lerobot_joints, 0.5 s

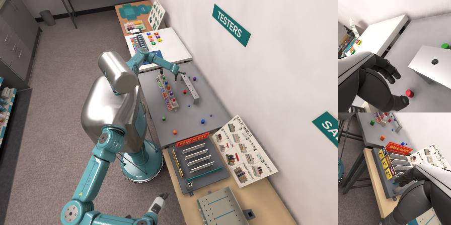R joints 124 116 -114 108 113 -81 -67, 280 -484 188, 0 0 -100, 51 86 0, 96, tips 15 -12 123, 21 106 124, 4 106 125. L joints 12 78 -29 98 35 -85 114, 359 610 56, -1 6 -100, 2 -100 -6, 38, tips 15 -20 124, 24 -73 125, 7 -74 125. Torso joints 342. Base. Camera 355 -535 1114, -4 56 -83, 100 4 -2
{"right_j1.pos": 124.2, "right_j2.pos": 115.7, "right_j3.pos": -113.6, "right_j4.pos": 107.6, "right_j5.pos": 113.1, "right_j6.pos": -80.6, "right_j7.pos": -66.9, "right_grip.pos": 100, "right_thumb_x.pos": 15.0, "right_thumb_y.pos": -12.0, "right_thumb_z.pos": 123.1, "right_index_x.pos": 21.2, "right_index_y.pos": 105.6, "right_index_z.pos": 124.2, "right_middle_x.pos": 4.0, "right_middle_y.pos": 106.3, "right_middle_z.pos": 125.3, "left_j1.pos": 12.0, "left_j2.pos": 77.9, "left_j3.pos": -29.1, "left_j4.pos": 98.0, "left_j5.pos": 35.1, "left_j6.pos": -84.5, "left_j7.pos": 114.5, "left_grip.pos": 40, "left_thumb_x.pos": 15.4, "left_thumb_y.pos": -20.1, "left_thumb_z.pos": 124.4, "left_index_x.pos": 24.2, "left_index_y.pos": -73.0, "left_index_z.pos": 125.3, "left_middle_x.pos": 6.7, "left_middle_y.pos": -73.5, "left_middle_z.pos": 125.1, "t1.pos": 341.8, "forward.pos": 0.0, "left.pos": 0.0, "turn_left.pos": 0.0}

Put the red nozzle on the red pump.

{"right_j1.pos": 124.2, "right_j2.pos": 115.7, "right_j3.pos": -113.6, "right_j4.pos": 107.5, "right_j5.pos": 113.1, "right_j6.pos": -80.6, "right_j7.pos": -66.9, "right_grip.pos": 100, "right_thumb_x.pos": 15.0, "right_thumb_y.pos": -12.0, "right_thumb_z.pos": 123.1, "right_index_x.pos": 21.2, "right_index_y.pos": 105.6, "right_index_z.pos": 124.3, "right_middle_x.pos": 4.0, "right_middle_y.pos": 106.3, "right_middle_z.pos": 125.3, "left_j1.pos": 11.7, "left_j2.pos": 75.9, "left_j3.pos": -29.9, "left_j4.pos": 96.2, "left_j5.pos": 33.1, "left_j6.pos": -83.2, "left_j7.pos": 114.7, "left_grip.pos": 20, "left_thumb_x.pos": 15.4, "left_thumb_y.pos": -31.9, "left_thumb_z.pos": 124.4, "left_index_x.pos": 24.2, "left_index_y.pos": -62.3, "left_index_z.pos": 125.3, "left_middle_x.pos": 6.7, "left_middle_y.pos": -62.8, "left_middle_z.pos": 125.1, "t1.pos": 341.8, "forward.pos": 0.1, "left.pos": 0.0, "turn_left.pos": 0.0}
